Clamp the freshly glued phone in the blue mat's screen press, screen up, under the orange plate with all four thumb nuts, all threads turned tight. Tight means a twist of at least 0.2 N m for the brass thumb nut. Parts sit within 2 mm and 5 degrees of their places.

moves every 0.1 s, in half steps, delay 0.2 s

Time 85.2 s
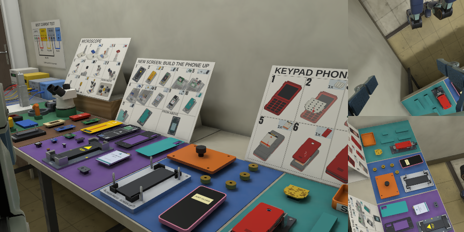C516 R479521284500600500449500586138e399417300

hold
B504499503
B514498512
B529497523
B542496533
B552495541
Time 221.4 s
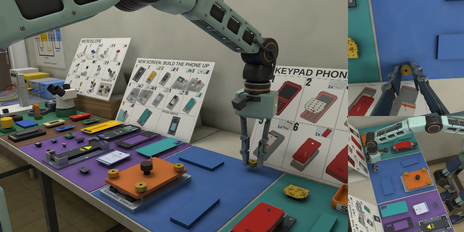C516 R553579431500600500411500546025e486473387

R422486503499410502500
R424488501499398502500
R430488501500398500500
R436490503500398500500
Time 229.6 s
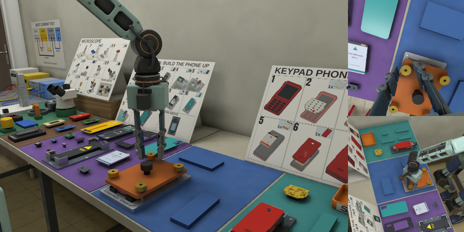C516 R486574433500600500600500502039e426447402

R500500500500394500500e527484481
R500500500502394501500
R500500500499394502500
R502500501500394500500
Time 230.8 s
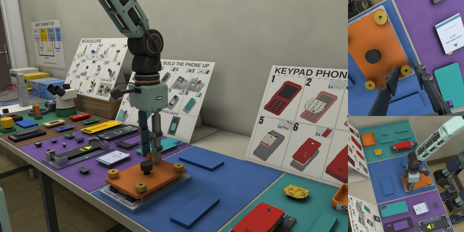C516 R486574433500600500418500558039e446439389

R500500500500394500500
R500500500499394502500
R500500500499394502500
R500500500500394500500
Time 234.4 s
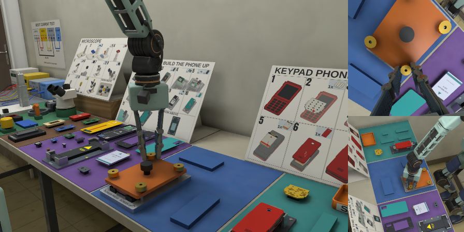C516 R486574433500600500400500508024e451438386

R501500498498606499500e463506526
R500500500498606499500
R500500500498608499500
R500500500498608499500
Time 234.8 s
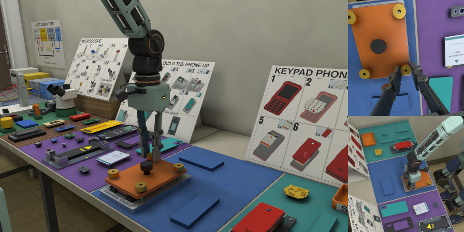C516 R486574433500600500437500577024e444439391

R500500500498608499500
R500500500498608499500
R498500499498606499500
R498500499498608499500
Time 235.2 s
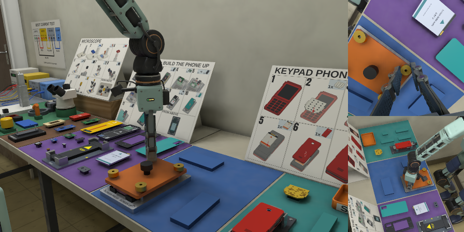C516 R486574433500600501502499600024e438441395

R500500500498608499500
R500500500498608499500
R500500500497608501500e462524528
R500500500497606501500
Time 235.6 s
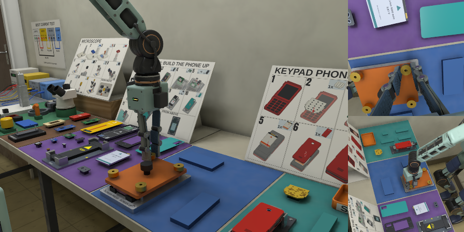C516 R486574433500600501574499567024e430444399

R500500500498608499500
R500500500498610499500
R500500500498606499500
R500500500498606499500
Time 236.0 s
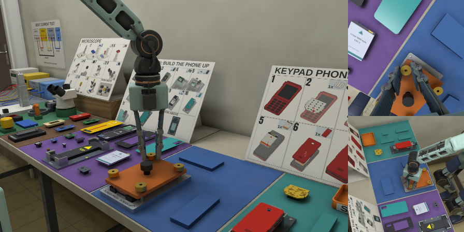C516 R486574433500600500598500482024e423449404

R500500500498602499500
R500500500498582499500
R500500500499552497500e479518512
R500500500499526497500
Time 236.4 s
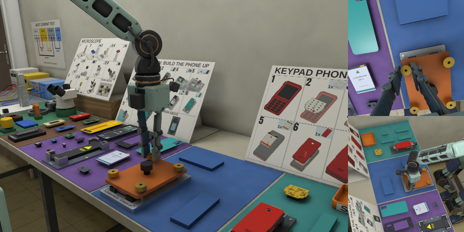C516 R486574433499600500563500422024e418454408

hold
hold
R500498500500478500514
R500498500500454500500
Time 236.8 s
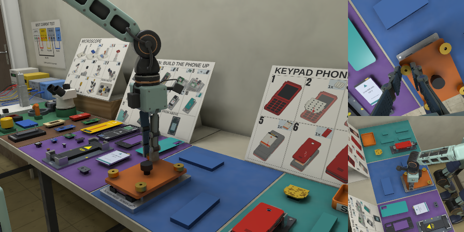C516 R486574433500600500553500415024e416455409

R503498499500426500500
R500500500500404500500
R500500500500394500500
R498500499500392500500e524480482
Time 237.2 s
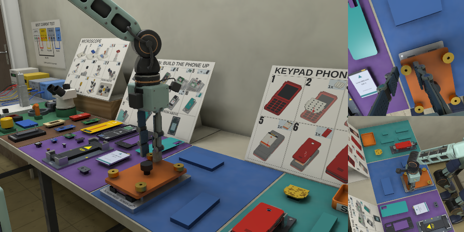C516 R486574433500600500583500444039e421451406

R500500500500392500500
R500500500500392500500
R500500500500392500500
R500500500502394501500
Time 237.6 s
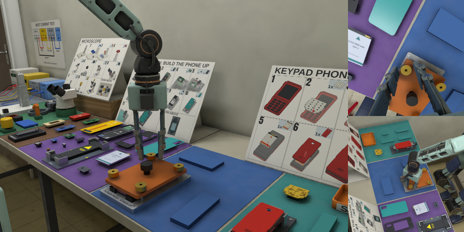C516 R486574433500600500598500521039e427446402

R500500500502394501500
R501500498500394500500
R500500500500392500500
R500498500500390500500
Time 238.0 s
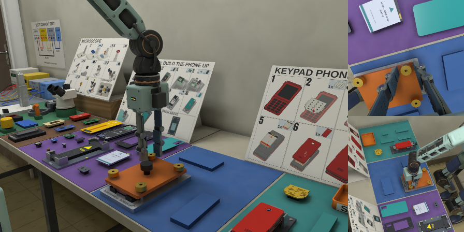C516 R486574433500600500553500585039e434442397

R502498501500392500500
R500500500499392502500
R500500500499392502500e528494484
R500500500500394500500
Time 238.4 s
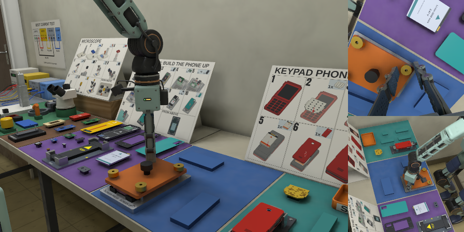C516 R486574433501600500474500597039e441440392

R500500500500392500500
R500500500499392502500
R500500500501394503500
R500500500502394501500
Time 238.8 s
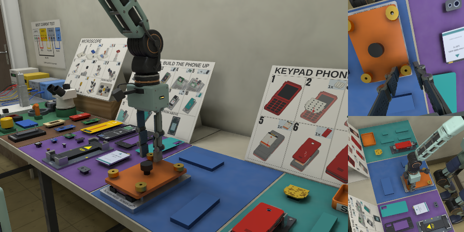C516 R486574433500600499412501548039e448439388

R501500498500392500500
R500500500500394500500
R500500500500394500500
R500500500500392500500
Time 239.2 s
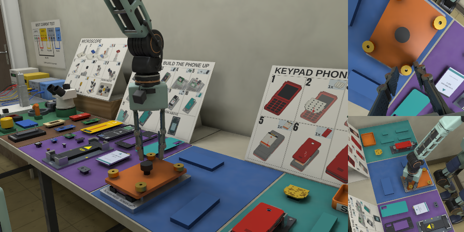C516 R486574433500600500405500470039e455438384

R498500499499392502500
R500500500499392502500
R500500500502394501500e527504481
R500500500502394501500
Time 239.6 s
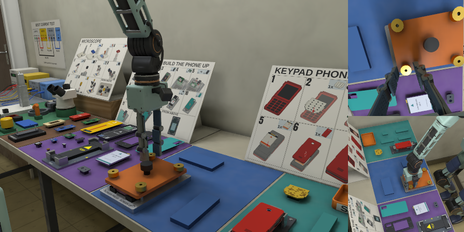C516 R486574433500600499465499406039e462439379

R498500499500392500500
R500500500500392500500
R500502500500394500500
R500500500500396500500
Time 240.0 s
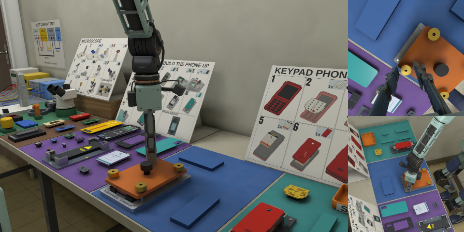C516 R486574433500600500543500410039e468440375

R500500500499420502500
R500500500499450502500
R500500500500474500500
hold
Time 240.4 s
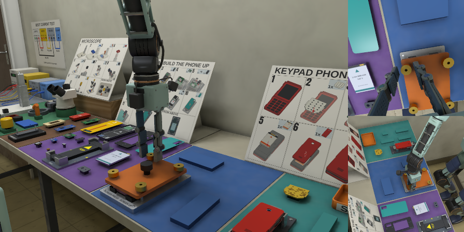C516 R486574433500600500587500450039e473443371

hold
hold
R500500500500522500461
R500500500500548500500
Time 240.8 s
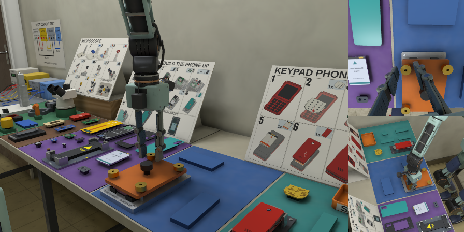C516 R486574433500600500589499454039e474443371

R500500500500576500500
R500500500500596500500
R502500501500604500500e463488524
R502500501500608500500
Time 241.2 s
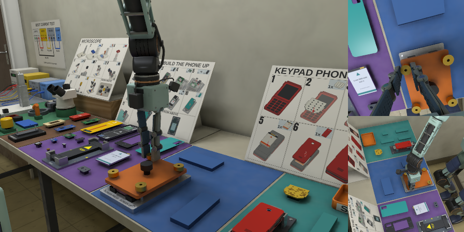C516 R486574433500600500562500421024e469441374

R502500501501610498500
R502500501499608497500
R502500501499606497500
R503500499498608499500
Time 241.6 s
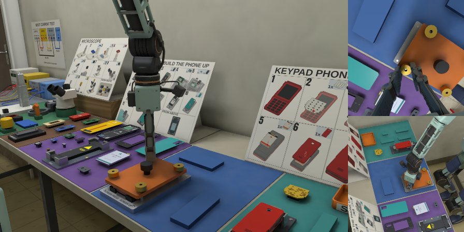C516 R486574433500600500477500403023e462439379

R503500499498610499500
R503500499498608499500
R501500498498606499500
R501500498498606499500
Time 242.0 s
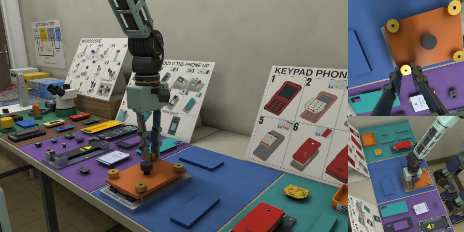C516 R486574433500600500419500442023e456438383

R501500498498606499500
R501500498498608499500
R501500498498610499500
R501500498498606499500
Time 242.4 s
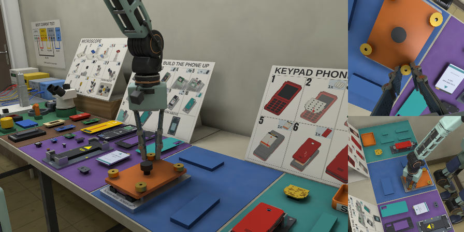C516 R486574433500600501404500528023e449438387

R501500498497608501500e463508526
R501500498497610501500
R498500499498610499500
R498500499498606499500
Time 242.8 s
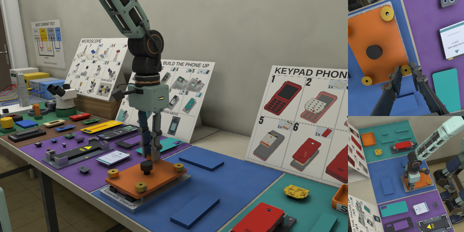C516 R486574433500600500445500584023e442440392

R498500499498608499500
R498500499498606499500
R498500499498608499500
R498500499498608499500
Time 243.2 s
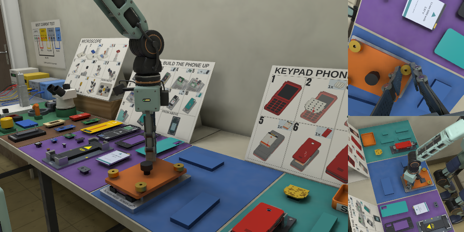C516 R486574433500600501532499595023e435442396

R498500499497608501500
R500500500497610501500
R499500502497608501500e462526528
R499500502498606499500
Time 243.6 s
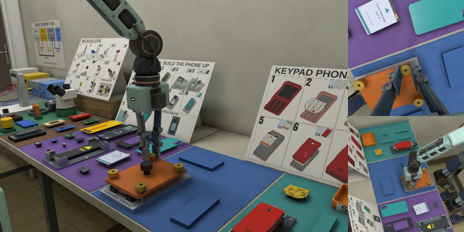C516 R486574433500600500586500551023e428445401

R499500502498606499500
R500500500500608500500
R500500500500608500500
R500500500500604500500
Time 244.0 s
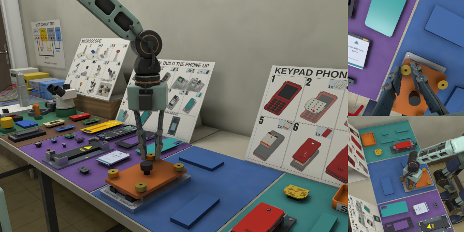C516 R486574433500600500597500474023e421451405

R502500501498580499500
R502500501498552499500
R502500501500528500500
hold
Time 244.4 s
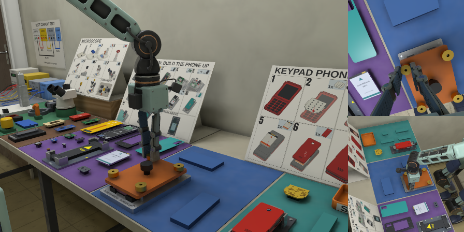C516 R486574433500600500559500420023e417455408

hold
R502500501500478500516e500498500
R502500501500452500500
R500500500500422500500
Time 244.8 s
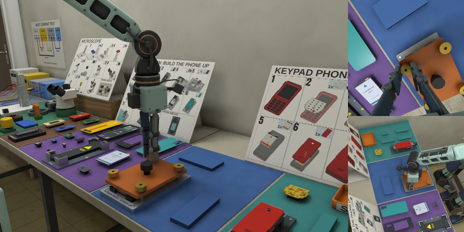C516 R486574433500600500557500418025e417455409

R501500498500400500500
R499500497500390500500
R500500500502390501500
R500500500502388501500
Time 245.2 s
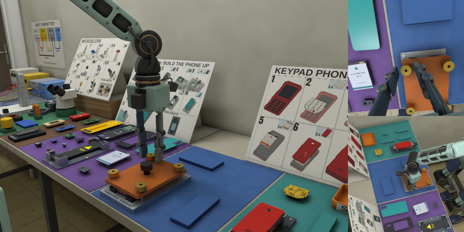C516 R486574433500600499593500463039e422450405

R500500500500390500500
R500500500500388500500e527482481
R500498500500388500500
R500498500500386500500
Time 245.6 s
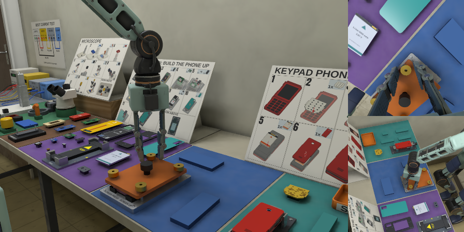C516 R486574433500600500590500544039e429445401

R500500500502388501500
R500500500502390501500
R500500500499390502500
R500500500500390500500
